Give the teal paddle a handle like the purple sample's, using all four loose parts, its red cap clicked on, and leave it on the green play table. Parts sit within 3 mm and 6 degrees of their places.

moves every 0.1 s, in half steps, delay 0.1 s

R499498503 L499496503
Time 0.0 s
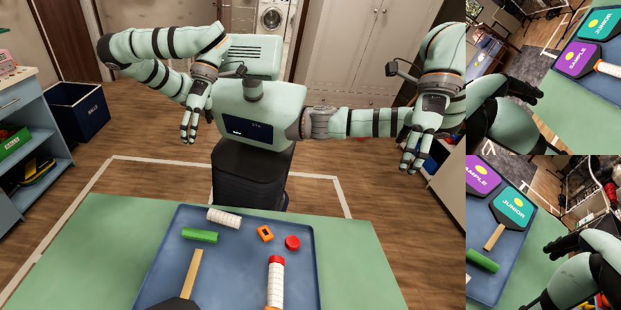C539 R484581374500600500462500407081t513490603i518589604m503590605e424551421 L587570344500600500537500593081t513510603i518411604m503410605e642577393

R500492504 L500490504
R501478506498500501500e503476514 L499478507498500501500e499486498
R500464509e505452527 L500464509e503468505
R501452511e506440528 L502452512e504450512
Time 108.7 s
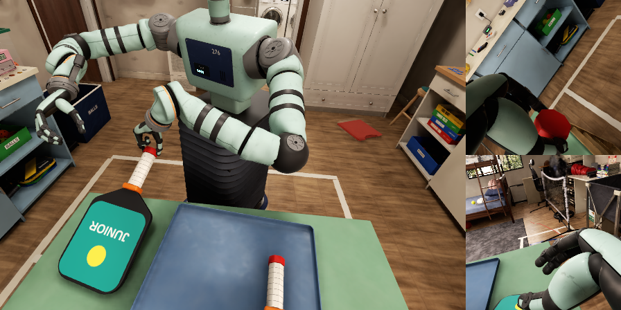C539 R413580362565557450439500421036t513515605i518563606m504563606e369564470 L446611385501600500596499471021t512484604i512439605m505463553e535582357

L490576455
L488572456
L490568460
L490562464
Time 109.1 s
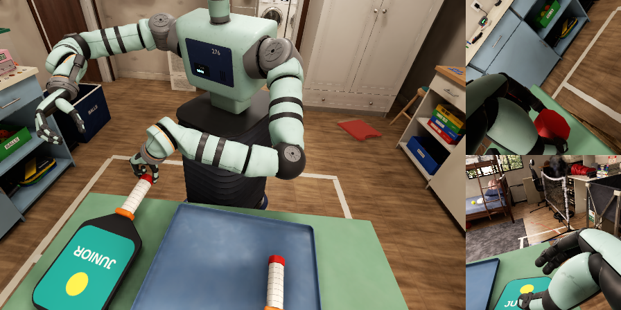C539 R413580362565557450439500421036t513515605i518563606m504563606e369564470 L443628375501600500596499470021t512484604i512439605m505463553e537591362

L492552468
L494544472
L494534476
L495524482t503479495i503518496
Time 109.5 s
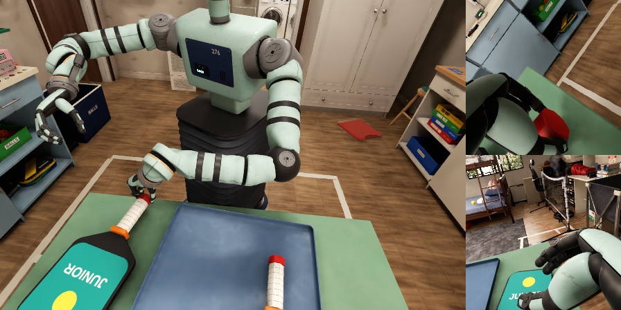C539 R413580362565557450439500421036t513515605i518563606m504563606e369564470 L441641368501600500596499470021t512484604i512439605m505463553e535597365

L497516486
L498510488
L498504492
L498500496i502520495
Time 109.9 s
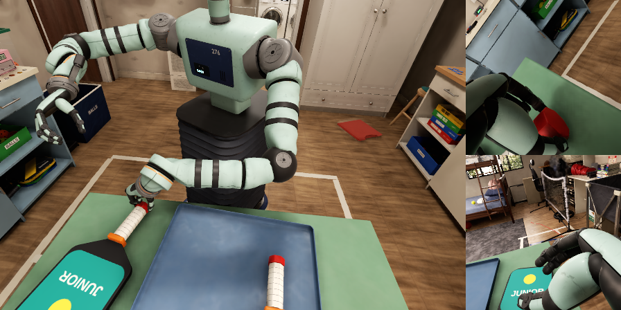C539 R413580362565557450439500421036t513515605i518563606m504563606e369564470 L441644365501600500596499470020t513483604i513439606m505463553e534598366

L499500498
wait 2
Lt502483496i502517496
Lt501493499i501507499
Lt500501500i500499500
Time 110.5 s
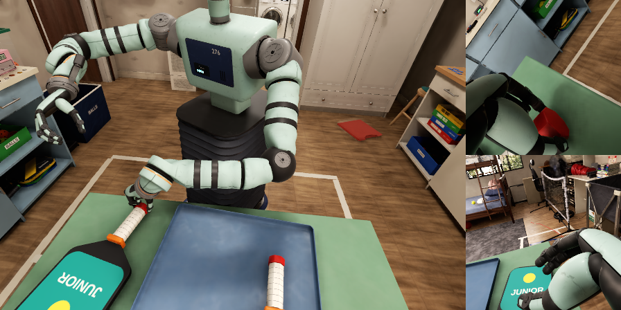C539 R413580362565557450439500421036t513515605i518563606m504563606e369564470 L440645365501600500596499471020t513484604i513439606m505463553e534598366

Lt500501500i500499500
Lt500501500i500498500
Lt500502500i500498500
Lt500504500i500496500
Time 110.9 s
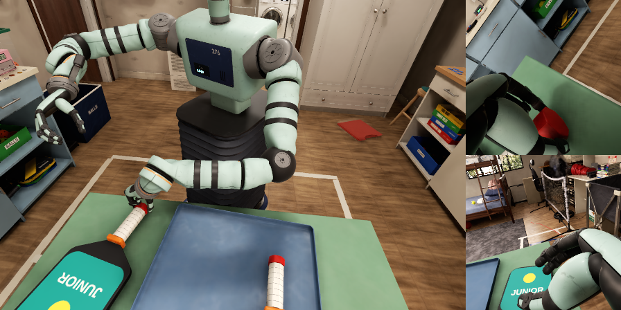C539 R413580362565557450439500421036t513515605i518563606m504563606e369564470 L440645365501600500596499471024t513486605i513436606m505463553e534598366

Lt500509500i500491500m500501504
Lt500507500m500500505
Lm500500506
L503496501m500500505
